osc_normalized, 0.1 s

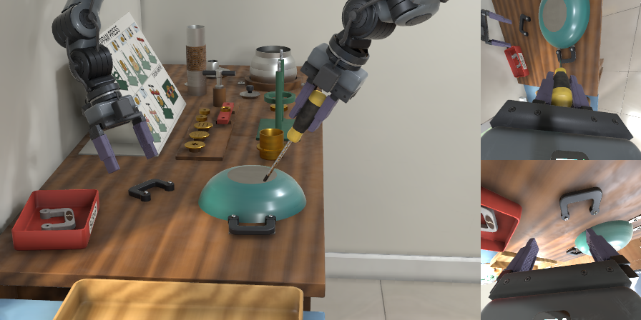R 322 -134 90, -18 47 -86, -93 -36 0, 94. L 126 191 233, 28 -41 -87, -50 70 -50, 30. Base. Camera 874 1281 643, -46 -82 -35, -87 50 -1

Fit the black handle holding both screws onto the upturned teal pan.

[0.000, 0.000, 0.000, 0.000, 0.000, 0.000, -1.00, 0.000, 0.000, 0.000, 0.000, 0.000, 0.000, 1.00, -0.072, -0.084, -0.001]
